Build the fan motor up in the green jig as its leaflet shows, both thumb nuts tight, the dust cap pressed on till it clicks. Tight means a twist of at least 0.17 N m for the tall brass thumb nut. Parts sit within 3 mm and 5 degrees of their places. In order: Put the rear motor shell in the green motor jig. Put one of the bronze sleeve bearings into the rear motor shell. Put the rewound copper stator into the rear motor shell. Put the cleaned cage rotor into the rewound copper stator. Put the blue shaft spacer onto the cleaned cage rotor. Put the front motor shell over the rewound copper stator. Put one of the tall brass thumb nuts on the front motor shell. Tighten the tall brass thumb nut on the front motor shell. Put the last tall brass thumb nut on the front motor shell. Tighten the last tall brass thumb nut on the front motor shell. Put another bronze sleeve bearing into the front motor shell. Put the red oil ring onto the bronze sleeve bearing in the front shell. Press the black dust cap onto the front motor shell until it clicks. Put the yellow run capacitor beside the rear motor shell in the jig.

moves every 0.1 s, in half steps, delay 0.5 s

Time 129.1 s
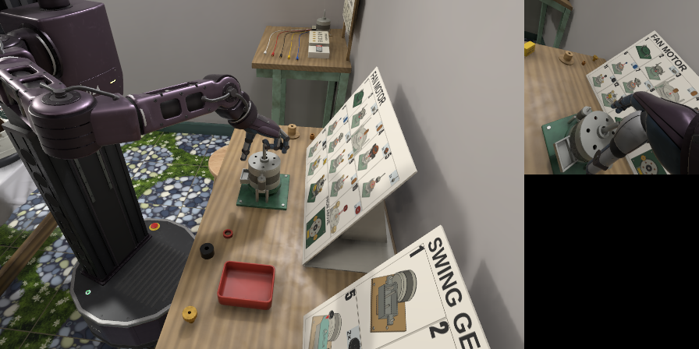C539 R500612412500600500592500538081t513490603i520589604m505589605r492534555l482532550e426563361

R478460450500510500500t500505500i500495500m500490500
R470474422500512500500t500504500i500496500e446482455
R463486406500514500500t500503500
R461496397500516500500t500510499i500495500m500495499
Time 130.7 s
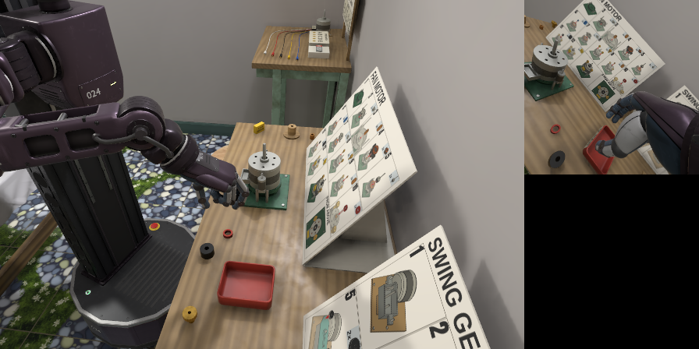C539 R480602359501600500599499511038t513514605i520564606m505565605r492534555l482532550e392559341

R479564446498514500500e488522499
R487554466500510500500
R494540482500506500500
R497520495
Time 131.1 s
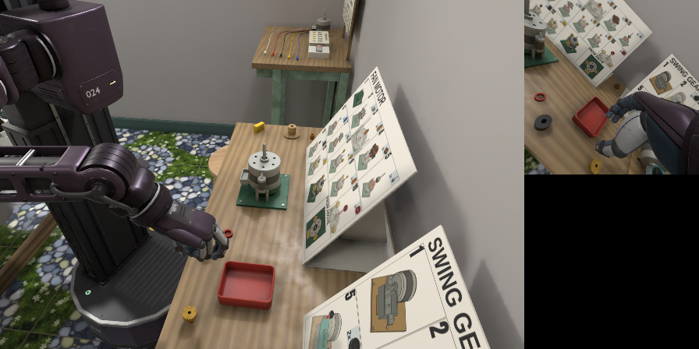C539 R472612336500600501600500498038t513514605i520564606m505565605r492534555l482532550e383564338

hold
hold
R495514503
R493528503
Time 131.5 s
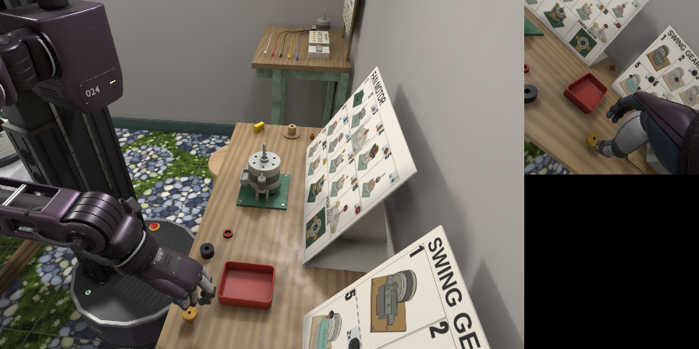C539 R468624326500600501599500490038t513514605i520564606m505565605r492534555l482532550e381567338

R493536505
R495532505498502500500
R497528503
R498522502
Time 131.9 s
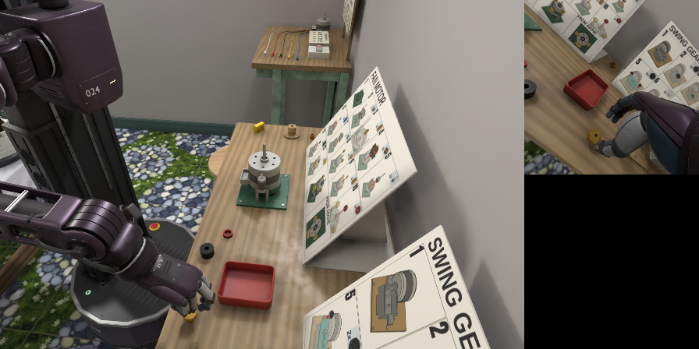C539 R468626325500600500599500489038t513514605i520564606m505565605r492534555l482532550e381569338

R498514502
R500504502
hold
hold
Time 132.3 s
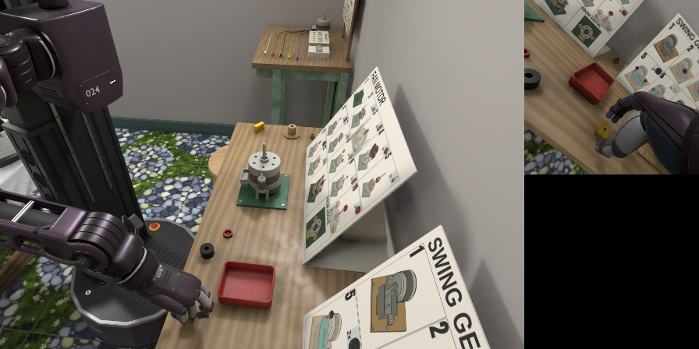C539 R467633325500600500599500488038t513514605i520564606m505565605r492534555l482532550e380571339

hold
R503498503500498500500t500505500i500494500m500495500
R505496503
Rt500506500i500494500m500495500
Rt500505500i500494500m500495500
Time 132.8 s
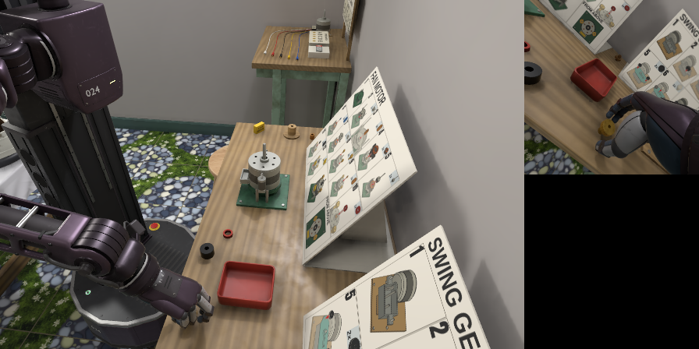C539 R467636325500600500599500488038t513514605i520564606m505565605r492534555l482532550e381572339

Rt500505500i500496500m500495500
Rt500504499i500497499m500498499
Rt501516495i499492497m500493497r500500499l500501499
Rt500505499i500497499m500497499r500499500l500501500
Rt500511497i499494499m500493498r500500499l500500499
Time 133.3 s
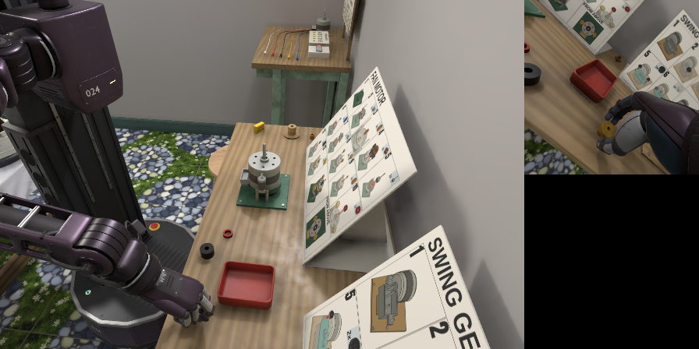C539 R468635325500600500599500489028t513518605i520559606m505560605r492534555l482532550e382573339

Rt501519493i498490497m499489496r500500498l500500498
Rt502522492i498489497m499488496
Rt502519493i499491497m499490496r500500498l501500498
Rt501516495i499492498m500491497r500500498l501501498
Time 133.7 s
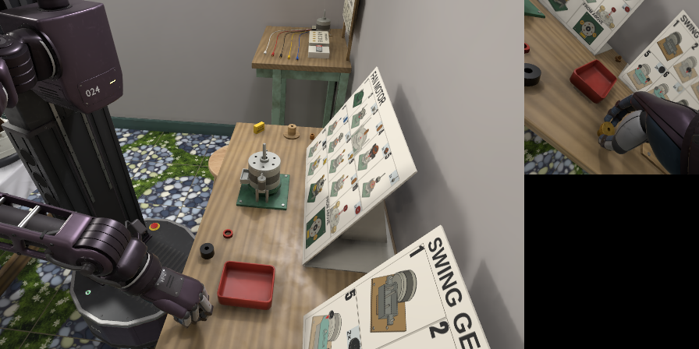C539 R468635325500600500599500489018t513524604i520554605m505556605r492534555l482533550e382573339

R501486504500498500500t500512497i499494499m500494498r500500498
R503466507500492500500t500508498i499496499m500495499r500500498l500500498
R506446520500484500500t500506499i499497499m500497499r500500498l500500498
R512432538500474500500t500504499i500498499
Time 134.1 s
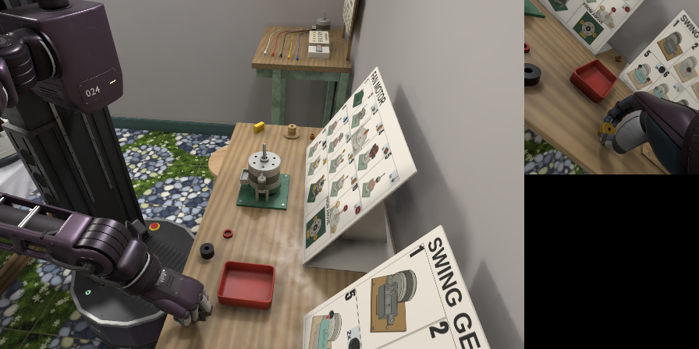C539 R468635325500600500599500489016t513525604i520552605m505555605r492534553l482533548e382573339

R521432554500466500500t500503499i500499499m501498499r500501499l500501499
R526438567500462500500t500503499r500501500l500500501e524476501
R530448576500460502500t500502499i499500500m500499499r500501502l500500502
R531454581500462502500t500504499i500499500m500498499
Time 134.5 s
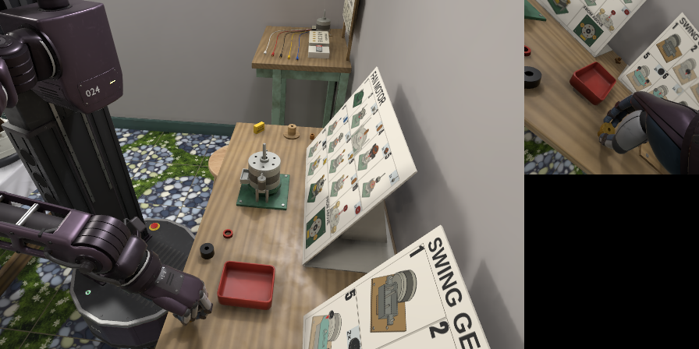C539 R468633326500600500600500491017t513524604i520552605m505555605r492534551l482534546e381572339

R533462583500462500500t500509498i499497500m500496499r499500501
R532468585502462500500t501513497i499494499m500493498r499500498l500500499
R534470587502462500500t501514496i499493498
R534474587500462500500t500510497i499494498l500501498
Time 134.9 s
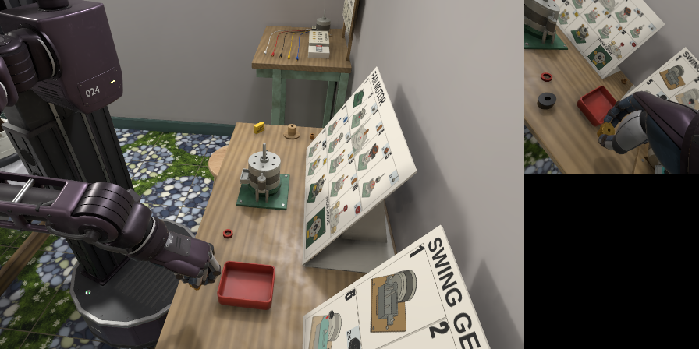C539 R472620335500600500599500512018t513523604i520553605m505555605r492535549l482534544e383568339

R534476587500462500500t500507498i500496498m500495498r500501498e557490521
R533478589500462500500t500505499i500498499m500496499
R533482589500462500500t500504499i500499500m500497499r500501500
R533484589500462498500r500500501l501499501
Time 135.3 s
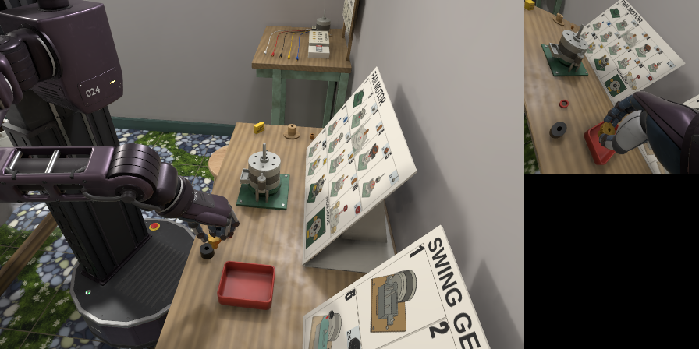C539 R478612351500600500592500539017t513525604i520553605m506555605r491535550l482534546e392565341

R535488590502462498500
R533492589502462500500t500504499r500499502
R532498587500462500500t500503500i500499500m499498500l500500501e564500551
R531502583498466500500t500502500r500499502l500500502
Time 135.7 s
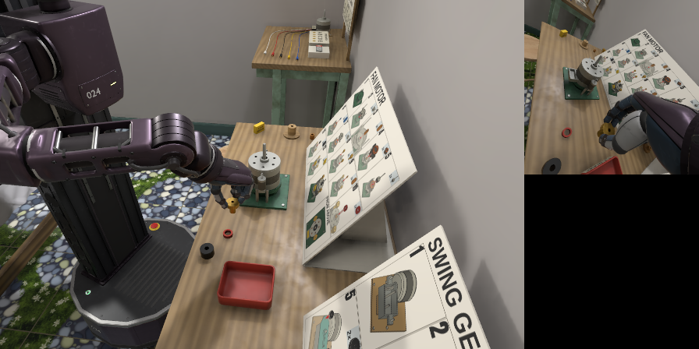C539 R485607369499600500579501562017t513524604i520552605m506555605r491536548l482535544e403564345

R525508565500474498500m500498499r500500502
R515520542500484500500i499500500r500500502l500499502
R506516520500492500500t500502500m500499499r500500502
R500508508
